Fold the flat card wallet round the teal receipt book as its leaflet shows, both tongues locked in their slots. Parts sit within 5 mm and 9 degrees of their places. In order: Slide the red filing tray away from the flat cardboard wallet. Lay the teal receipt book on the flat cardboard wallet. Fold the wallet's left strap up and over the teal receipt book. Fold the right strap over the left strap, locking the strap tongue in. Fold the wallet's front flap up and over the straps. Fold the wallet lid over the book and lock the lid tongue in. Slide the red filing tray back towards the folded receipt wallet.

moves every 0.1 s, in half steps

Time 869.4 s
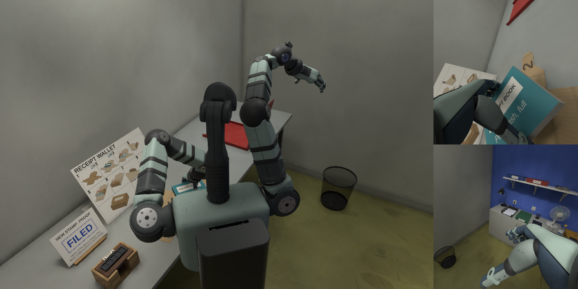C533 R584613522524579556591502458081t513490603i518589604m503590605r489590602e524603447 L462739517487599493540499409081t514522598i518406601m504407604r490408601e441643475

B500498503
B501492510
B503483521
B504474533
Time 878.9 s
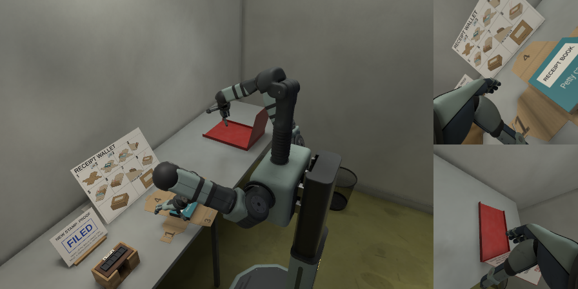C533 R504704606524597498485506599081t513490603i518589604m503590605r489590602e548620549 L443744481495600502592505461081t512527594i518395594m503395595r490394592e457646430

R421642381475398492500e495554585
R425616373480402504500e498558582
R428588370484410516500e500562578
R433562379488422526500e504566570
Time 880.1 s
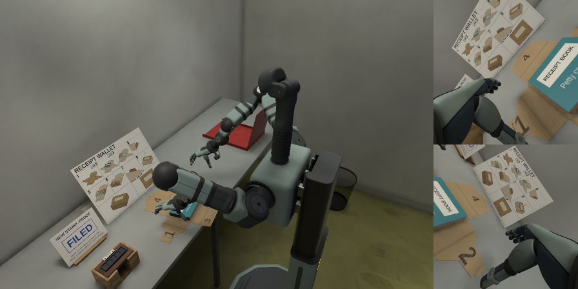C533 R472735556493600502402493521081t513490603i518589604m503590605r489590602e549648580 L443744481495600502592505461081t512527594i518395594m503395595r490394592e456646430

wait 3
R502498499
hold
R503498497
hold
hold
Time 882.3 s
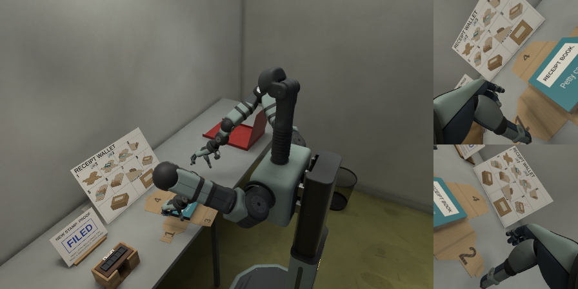C533 R473734556494600502402493521076t513490603i516589604m503568602r489575603e550647580 L443744481495600502592505461060t513510603i513411604m505464563r492466556e456646430

Ri497500500m502468462r502458459
Rm501488473r502480461
hold
hold
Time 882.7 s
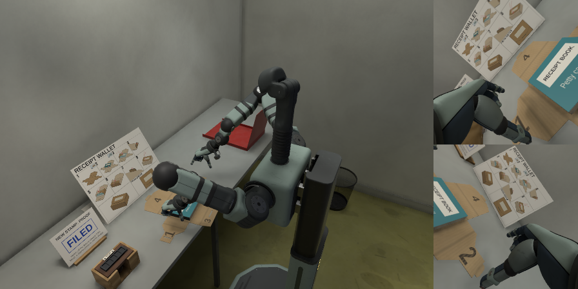C533 R473734556494600502402493521061t513489603i513589604m505537564r492533558e550647580 L443744481495600502592505461060t513511603i513411604m505464563r491466556e456646430

R500506500500502500500 L501500494t500498501
R494542505498512494500t500503501i500497501 L494510477500498497500t500491500i500503501
R489578512497522490500t500507501i500493501 L485522458499496496500t500490498i500507501
R492588522498520491500t500509499i500491498 L480530449499496496500i500510497
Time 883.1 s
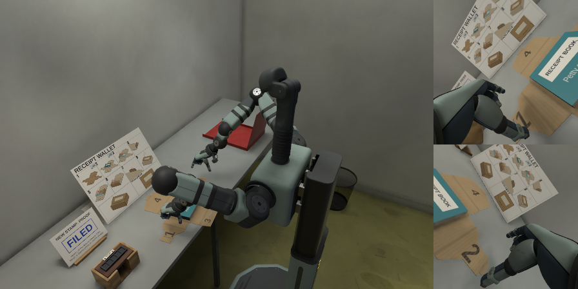C533 R472743557498600501404498529056t513493604i513585605m505537563r492533556e543651578 L441747477497600501593503462051t513503603i513415605m505464563r491466556e455648425

R503574531499512496500 L480528449499496496500t500495495i500506497
R509542524t500505495i500495495 L486524452497496497500t500497497i500504495
Rt500504499i500498500 L489520459497496497500t500495499i500503501m500500499r500500499e498530447
R504498502t500507501i500493500m501500498r500501498 L493514470t500500499i500500498r501500500e499524462
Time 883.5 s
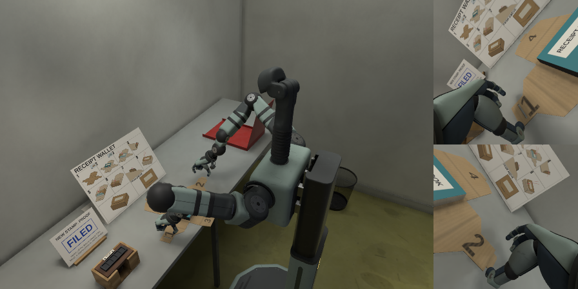C533 R472753561500600500406500534043t513501601i513577601m505537563r492533556e540657580 L437752467500600500594500465041t513497599i513424601m505464563r491466555e454654412

Rt500501498i500500499m501500500r499500500 L496508483t498501499i500500498r501500500
Rt500503499i500497499m500500499r500500499 L498502494t499502499r500500501
Rt500507499i500494500m500500497r500500498 Lt500501500r499500500
Rt500498498i500502498m500500501r500500501
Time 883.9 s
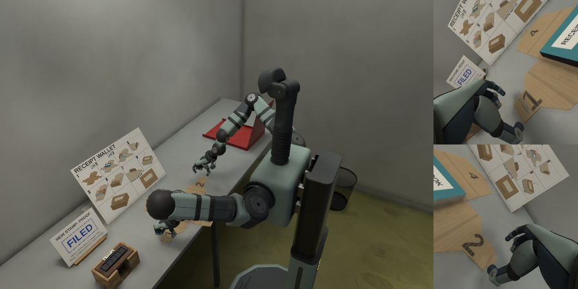C533 R472753561500600500406500534035t513507601i513572601m505537561r492534554e540657580 L436754465500600500594500465041t512498599i513424600m505464562r492466556e454655409

Rt500499500i500501500m500500501r500500501
Rt500503500i500497500m500500499r500500499
Rt500497498i500503499m500500501r500500501
Rt499496498m500500501r500500501
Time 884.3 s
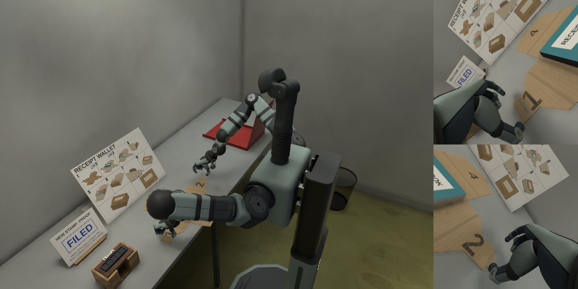C533 R472753561500600500406500534034t513507600i513571601m505537561r492534554e540657580 L436754465500600500594500465042t513498599i513424599m505464562r491466556e454655410

L501498502
Rt500498499
Rt500499500 L503498500
hold
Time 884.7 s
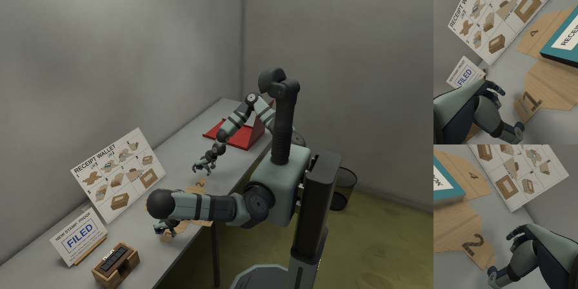C533 R472753561500600500406500534042t512502599i513576599m505537562r492534556e540657580 L436754465500600500594500465042t513498599i513424599m505464562r491466556e454655410

hold
R503518495 L502514499
R506536492 L503530500500498500500
R506542492 L503536500
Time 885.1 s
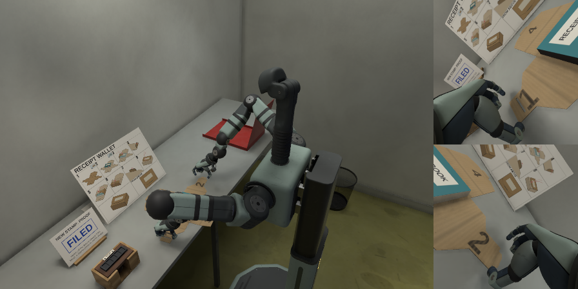C533 R472758560500600500406500534042t512502599i513577599m505537562r492534556e539660580 L437758465500600500594500466042t513498599i513424599m505464562r491466556e453657411

R505536493 L502530499
R506528495 L502522499
R505518496 L502514499
R502510499 L503508500
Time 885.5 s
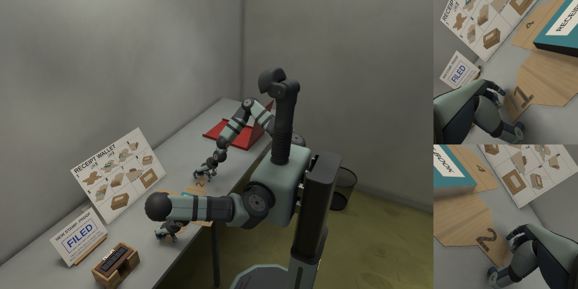C533 R473763559499600500406499534042t511502599i513577599m505537562r492534556e537663580 L437762465500600500594500466042t512498599i513424599m505464562r491466556e452661413

Rt501500500
Rt502500500
hold
hold
R503510500t502504496i500496496 L503504500t501496496i500503496
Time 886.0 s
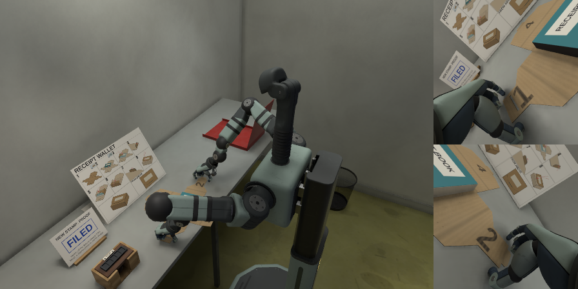C533 R473763559500600500406500534042t511502598i513577599m505537562r492534556e536663580 L437762465500600500594500466042t512498599i513424599m505464562r491466556e452661413

R503512500t502507493i500493492 L503506500t501493493i500507492
R501512502t502510493i500491493 L500508500t501490493i500509493
R501510502t501508497i500496498 L500506500t500492497i500505498
R503506500t500502500i500498499m500500499r500500499 Lt500498500i500502499
